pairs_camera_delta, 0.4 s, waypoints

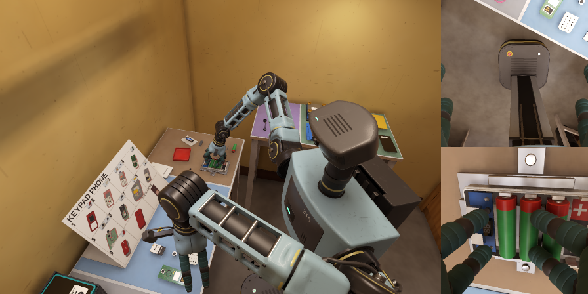R -34 74 1319, -20 70 69, 95 30 -4, 33, tips 19 -29 131, 19 21 129, -19 21 129, -19 -29 131. L -63 249 582, 0 75 66, -21 -65 73, 112, tips 19 66 131, 19 -66 131, -19 -66 131, -19 66 131. Base. Camera 965, 0 -75 -66

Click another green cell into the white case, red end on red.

R: position x=+15 y=-29 z=-9 rotation rx=+0.0 ry=+0.0 rz=+0.2 grip=+14 thumb thumb_x=+0 thumb_y=-1 thumb_z=+0 index index_x=+0 index_y=+15 index_z=+3 middle middle_x=+0 middle_y=+15 middle_z=+3 ring ring_x=+0 ring_y=+0 ring_z=+0 | L: position x=+0 y=-1 z=+1 | base forward=+0 left=+0 turn_left=+0.0
